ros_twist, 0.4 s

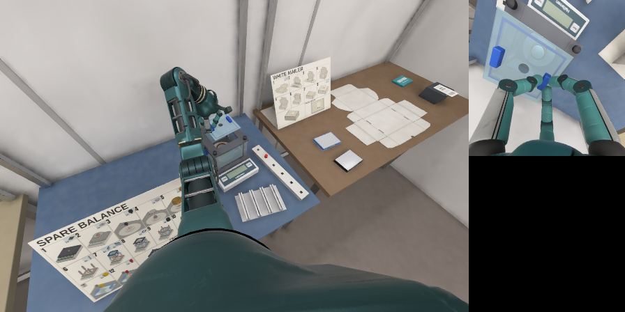R 629 -89 262, 3 -6 -100, -29 95 -6, 10, tips 0 -17 153, 10 6 150, -10 6 150. Base. Camera 102 -23 781, 56 -18 -81, -30 -95 0

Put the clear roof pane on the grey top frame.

twist: {linear: {x: 0.012, y: -0.003, z: -0.067}, angular: {x: 0.00, y: 0.00, z: 0.00}}
gripper: {position: 0.000}
thumb: {thumb_x: 0.000, thumb_y: 0.000, thumb_z: 0.000}
index: {index_x: -0.002, index_y: 0.000, index_z: 0.000}
middle: {middle_x: 0.000, middle_y: 0.000, middle_z: 0.000}
cmd_vel: {linear: {x: 0.000, y: 0.000}, angular: {z: 0.000}}
